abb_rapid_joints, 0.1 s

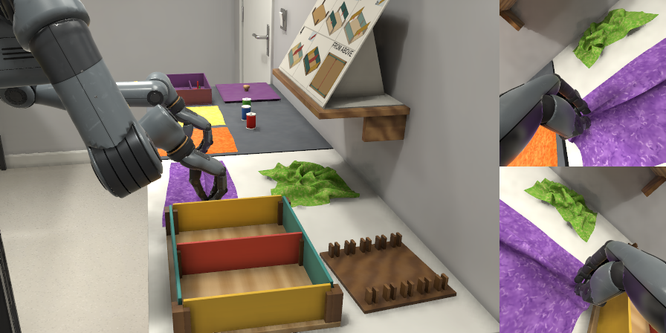R joints 17 34 -76 108 -13 -82 97, 402 -45 871, 0 0 -100, 98 -22 0, 0, tips 17 39 122, 24 53 124, 6 52 124, -13 49 121. L joints -12 23 -16 108 16 -53 6, 476 253 871, 0 0 -100, -97 22 0, 0, tips 17 -40 122, 24 -54 124, 6 -54 123, -13 -50 121. Torso joints 818. Base. Camera 39 -1104 1416, 37 84 -38, 91 -40 0
T_ROB_R: MoveAbsJ [17.1,33.8,-76.2,108.4,-13.0,-81.7,97.0], vmax, fine, tool0;
T_ROB_R: g_MoveTo 0.0;
T_ROB_R: Set_thumb [17.0,39.3,122.0];
T_ROB_R: Set_index [24.0,52.9,124.1];
T_ROB_R: Set_middle [5.6,51.7,123.5];
T_ROB_R: Set_ring [-12.7,48.5,121.0];
T_ROB_L: MoveAbsJ [-12.1,23.5,-16.1,108.1,15.5,-52.8,6.2], vmax, fine, tool0;
T_ROB_L: g_MoveTo 0.0;
T_ROB_L: Set_thumb [17.1,-39.7,122.1];
T_ROB_L: Set_index [24.2,-54.5,124.4];
T_ROB_L: Set_middle [5.6,-53.6,123.4];
T_ROB_L: Set_ring [-12.8,-50.2,121.3];
Set_torso [817.7];
Set_base [0.0,0.0,0.0];

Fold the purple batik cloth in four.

T_ROB_R: MoveAbsJ [17.1,33.8,-76.2,108.5,-13.0,-81.8,97.0], vmax, fine, tool0;
T_ROB_R: Set_thumb [18.0,45.1,120.1];
T_ROB_R: Set_index [24.0,48.7,122.7];
T_ROB_R: Set_middle [5.6,50.7,122.6];
T_ROB_R: Set_ring [-12.8,48.7,121.0];
T_ROB_L: Set_thumb [18.2,-45.6,120.2];
T_ROB_L: Set_index [24.2,-49.8,122.9];
T_ROB_L: Set_middle [5.6,-53.2,123.3];
T_ROB_L: Set_ring [-13.0,-50.7,121.3];
Set_base [0.1,0.0,0.0];
